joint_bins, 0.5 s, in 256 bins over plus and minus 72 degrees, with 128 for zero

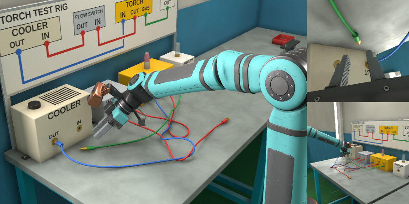R joints 34 1 116 52 51 -90, 675 -246 68, 63 31 -71, -44 90 1, 32. Camera 220 771 750, 22 -86 -45, -97 -26 2

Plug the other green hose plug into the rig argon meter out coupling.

124 133 132 134 121 120 73
